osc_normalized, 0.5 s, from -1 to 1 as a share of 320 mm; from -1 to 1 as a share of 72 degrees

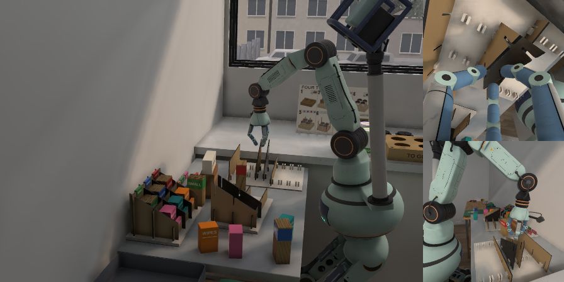R 311 -246 156, -7 1 -100, -98 18 7, 25, tips 0 -20 146, 18 11 147, -18 10 146. Base. Camera 451 1712 750, 4 -96 -29, -100 -5 1

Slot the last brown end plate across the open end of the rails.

[-0.001, -0.002, -0.103, 0.000, 0.000, 0.000, 0.65, 0.000, 0.000, 0.000, 0.000, 0.000, 0.000, 0.000, 0.000, 0.000, 0.000, 0.000, 0.000]
